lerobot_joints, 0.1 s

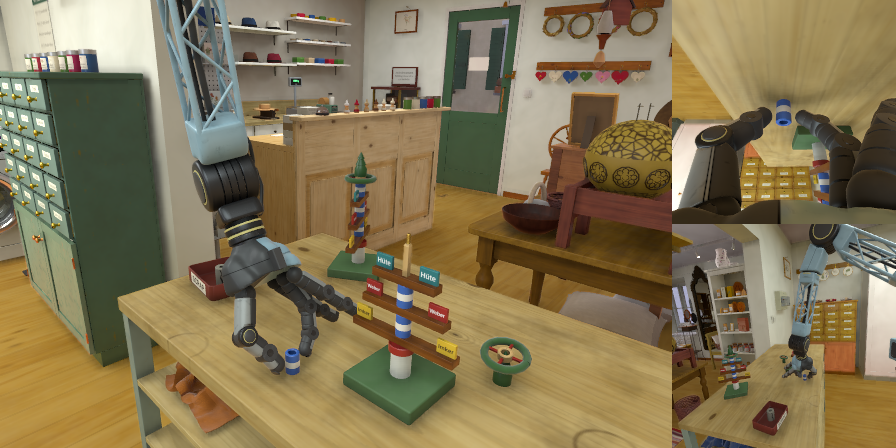R joints 44 47 11 123 -91 35 74, 439 -420 35, -16 -46 -87, 92 -40 4, 31, tips 0 -29 176, 30 122 159, 0 26 178, -30 124 157. Torso joints 633. Camera -91 -700 431, 89 34 -31, 37 -93 1
{"j1.pos": 44.1, "j2.pos": 47.4, "j3.pos": 10.7, "j4.pos": 123.3, "j5.pos": -90.5, "j6.pos": 35.4, "j7.pos": 74.2, "grip.pos": 21, "thumb_x.pos": 0.0, "thumb_y.pos": -28.6, "thumb_z.pos": 176.1, "index_x.pos": 30.3, "index_y.pos": 122.5, "index_z.pos": 159.0, "middle_x.pos": 0.0, "middle_y.pos": 26.2, "middle_z.pos": 178.1, "ring_x.pos": -30.3, "ring_y.pos": 124.5, "ring_z.pos": 157.2, "t1.pos": 632.7}

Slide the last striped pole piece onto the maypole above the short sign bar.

{"j1.pos": 44.2, "j2.pos": 47.4, "j3.pos": 10.7, "j4.pos": 123.3, "j5.pos": -90.5, "j6.pos": 35.3, "j7.pos": 74.1, "grip.pos": 15, "thumb_x.pos": 0.0, "thumb_y.pos": -23.6, "thumb_z.pos": 176.1, "index_x.pos": 30.3, "index_y.pos": 124.5, "index_z.pos": 157.0, "middle_x.pos": 0.0, "middle_y.pos": 21.7, "middle_z.pos": 178.1, "ring_x.pos": -30.3, "ring_y.pos": 124.8, "ring_z.pos": 157.1, "t1.pos": 632.7}
